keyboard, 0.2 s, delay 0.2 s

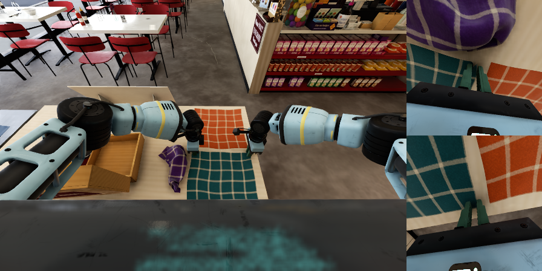R 220 609 379, 0 100 0, 1 0 100, 13. L -42 608 386, 0 100 1, 0 -1 100, 12. Base. Head 0 52. Camera 622, 0 78 62, 100 0 0

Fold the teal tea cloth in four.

R> a1 x4 L> s1 x3
